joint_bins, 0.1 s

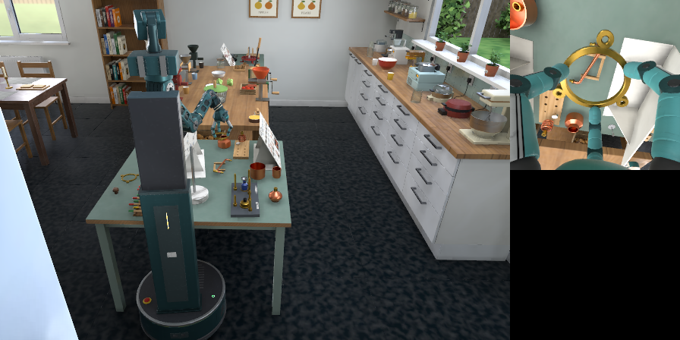R joints 27 34 83 -40 -106 -113, 476 -275 299, 1 3 -100, 32 95 3, 76, tips 0 -44 152, 42 24 152, -40 23 152. Torso joints 836. Base. Camera -1682 -275 1230, 87 -9 -48, -9 -100 1

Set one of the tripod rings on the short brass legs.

137 128 124 127 128 135 105 128 128 128 128 128 128 128 128 128 128 128 128 128
